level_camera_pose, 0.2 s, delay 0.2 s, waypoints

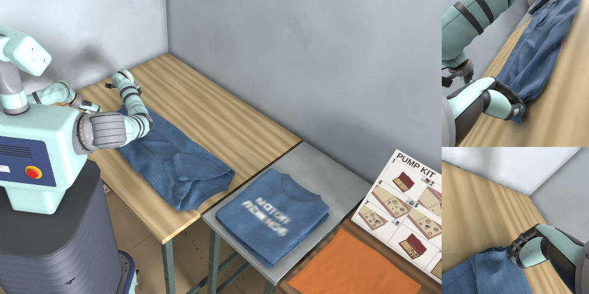R -342 1138 1476, 0 100 0, 32 0 95, 0, tips 13 37 102, 17 48 105, 3 46 103. L -484 1138 1315, 7 100 2, -96 8 -28, 0, tips 13 -38 102, 18 -44 104, 4 -45 104. Base. Camera 1174, 3 69 72, 100 -5 0
R414784619500600500532500595000t500500500i500500500m500500500 L379784579507600502404508472000t500500500i500500500m500500500 B500500500

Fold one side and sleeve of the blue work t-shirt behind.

R415781619501600502529498596000t501512495i499489496m500498499 L379781578508600502404508475000t501489495i499509496m500504498 B500500501
